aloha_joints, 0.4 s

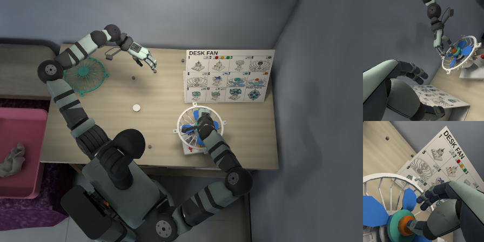R joints 126 18 60 110 38 5 -35, 490 19 197, 2 2 -100, 78 63 3, 30, tips 13 18 104, 21 63 106, 6 58 105, -8 34 53. L joints 171 65 6 94 13 -62 -97, 462 335 313, 16 -36 -92, -33 86 -39, 53, tips 12 -6 104, 20 -72 105, 5 -72 105, -8 -34 55. Torso joints 701. Base. Camera -7 -260 1580, 29 23 -93, 71 -70 5
[2.977, 1.143, 0.098, 1.637, 0.232, -1.087, -1.689, 0.66, 0.012, -0.006, 0.104, 0.020, -0.072, 0.105, 0.005, -0.072, 0.105, -0.008, -0.034, 0.055, 2.196, 0.321, 1.051, 1.923, 0.666, 0.096, -0.613, 0.37, 0.013, 0.018, 0.104, 0.021, 0.063, 0.106, 0.006, 0.058, 0.105, -0.008, 0.034, 0.053, 0.701, 0.000, 0.000, 0.000]

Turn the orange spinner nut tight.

[2.977, 1.143, 0.098, 1.637, 0.232, -1.087, -1.690, 0.66, 0.012, -0.007, 0.104, 0.020, -0.073, 0.105, 0.005, -0.072, 0.105, -0.008, -0.034, 0.056, 2.212, 0.356, 1.044, 1.969, 0.667, 0.105, -0.612, 0.51, 0.013, 0.013, 0.104, 0.020, 0.067, 0.105, 0.006, 0.067, 0.106, -0.008, 0.034, 0.055, 0.701, 0.000, 0.000, 0.000]
